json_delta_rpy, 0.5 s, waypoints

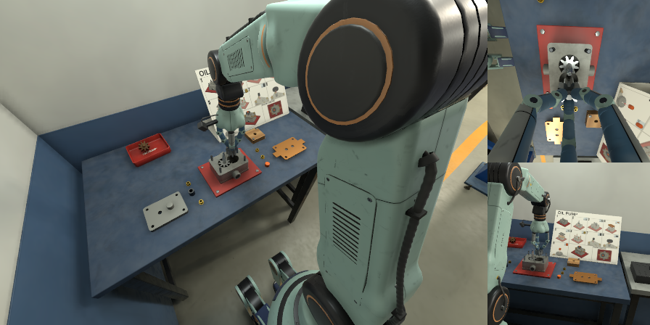R 441 -41 134, 0 1 -100, 88 -47 0, 6, tips 0 -11 147, 11 6 147, -9 5 146. Camera 47 168 554, 55 -36 -76, -55 -84 0

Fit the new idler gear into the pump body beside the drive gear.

{"arm": {"position": {"x": -0.4, "y": 0.0, "z": -17.1}, "rotation": {"roll": 0.2, "pitch": 0.0, "yaw": -0.1}, "grip": 0.00, "thumb": {"thumb_x": 0.0, "thumb_y": 11.3, "thumb_z": -5.7}, "index": {"index_x": -14.3, "index_y": -11.8, "index_z": -9.2}, "middle": {"middle_x": 11.1, "middle_y": -6.5, "middle_z": -6.6}}}
